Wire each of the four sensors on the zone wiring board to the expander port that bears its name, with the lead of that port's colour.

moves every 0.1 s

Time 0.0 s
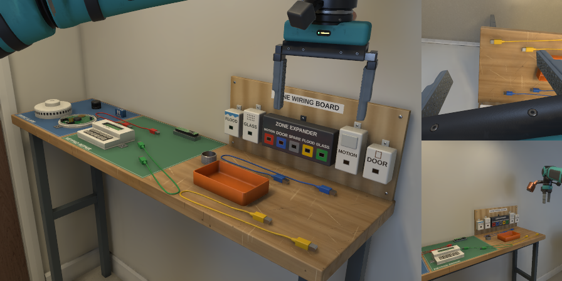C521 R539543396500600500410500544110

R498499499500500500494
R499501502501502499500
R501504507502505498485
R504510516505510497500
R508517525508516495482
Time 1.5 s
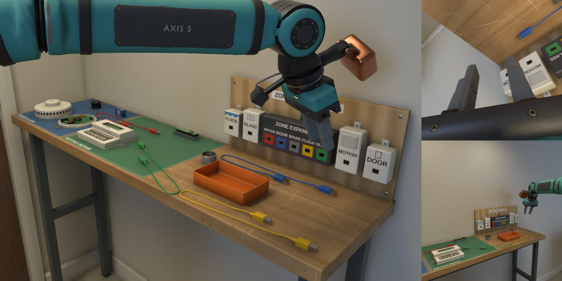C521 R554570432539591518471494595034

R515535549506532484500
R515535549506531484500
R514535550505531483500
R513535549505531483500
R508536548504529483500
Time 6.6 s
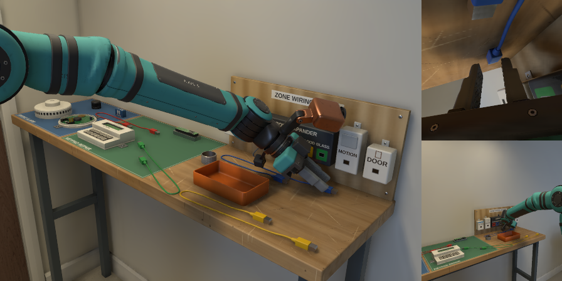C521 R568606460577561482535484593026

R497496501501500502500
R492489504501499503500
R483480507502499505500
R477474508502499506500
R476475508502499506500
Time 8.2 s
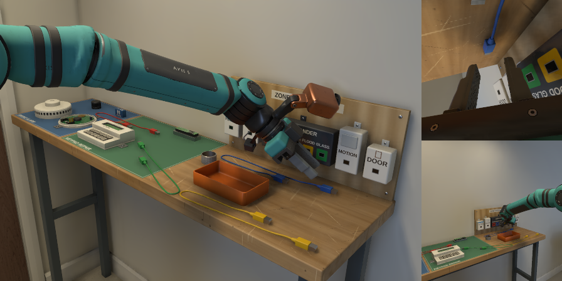C521 R562600463574566486532484593033

R523524494497495492500
R517522497498497495487
R509515498
R503508499
hold
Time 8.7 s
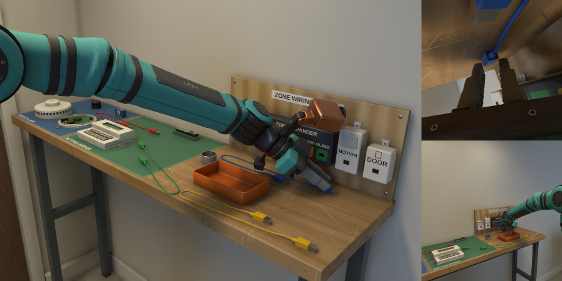C521 R569607462579560487527484595020

R500505500500500500480
hold
hold
hold
hold
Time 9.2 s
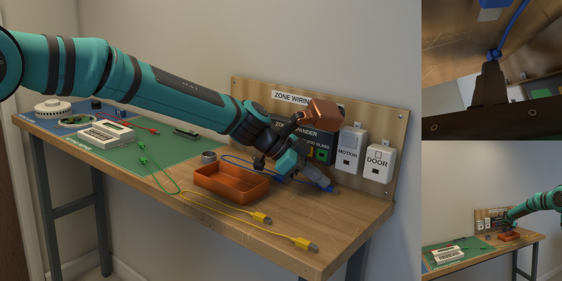C521 R569606461580559487527484595000

hold
R499499500500500500500
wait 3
R499499499
R498498499500500500500
hold
hold
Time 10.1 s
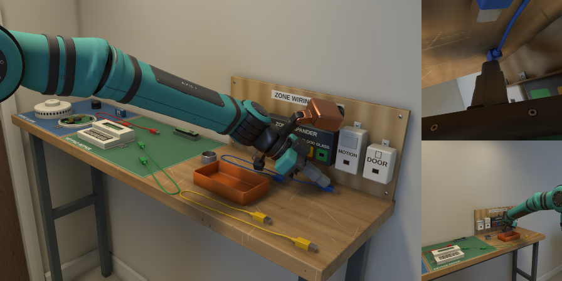C521 R569606461580558487527484595000

hold
R499498500500500500526
hold
hold
hold
hold
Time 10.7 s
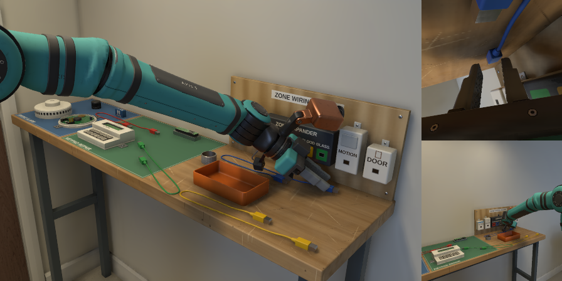C521 R569606462580558486527484595026

R498497500501500502500
R496494501501499503500
R488485504502499505500
R479477506502498508500
R475474507502498509500
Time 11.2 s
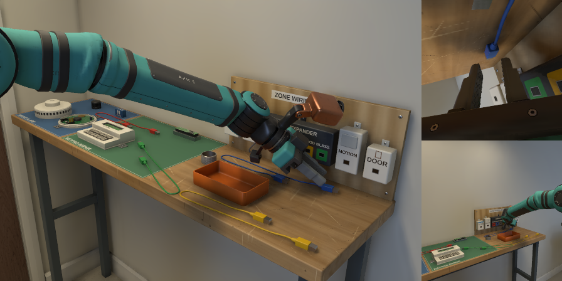C521 R565602463577563488527484595026

R477477506502498509500
R484485504502499506500
hold
hold
hold
